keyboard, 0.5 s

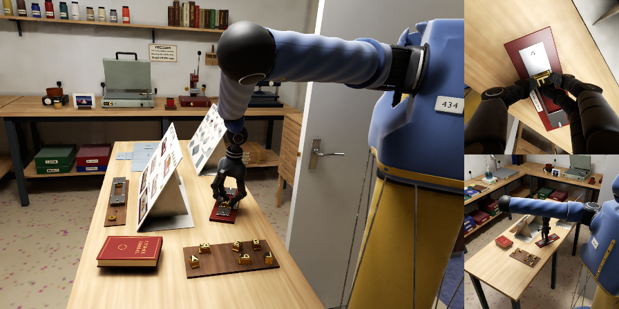R 16 577 1053, -7 100 4, -85 -8 51, 15, tips 0 -20 176, 15 24 179, -15 12 175. Base. Camera 624, 2 35 94, 100 -6 0

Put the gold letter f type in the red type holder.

> a3 r30 s11 k1 j1 z14 thumb 0 -8 0 index 0 6 0 middle 0 12 2
